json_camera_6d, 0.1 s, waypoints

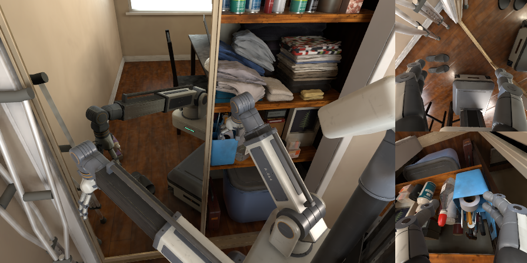R 161 17 1039, 3 47 88, -100 -2 5, 82, tips 0 -51 146, 12 48 147, -12 49 147. L -369 266 911, -2 81 59, 59 -46 66, 126, tips 0 75 145, 12 -74 147, -12 -74 147. Camera 882, 2 -81 -59
{"right": {"position": [0.161, 0.017, 1.039], "rotation": [-0.042, 0.883, -0.467, -0.999, -0.024, 0.045], "gripper": 0.082, "thumb": [0.000, -0.051, 0.146], "index": [0.012, 0.048, 0.147], "middle": [-0.012, 0.049, 0.147]}, "left": {"position": [-0.369, 0.266, 0.911], "rotation": [-0.805, -0.363, 0.470, 0.593, -0.462, 0.659], "gripper": 0.126, "thumb": [0.000, 0.075, 0.145], "index": [0.012, -0.074, 0.147], "middle": [-0.012, -0.074, 0.147]}}

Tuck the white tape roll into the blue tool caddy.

{"done": true}
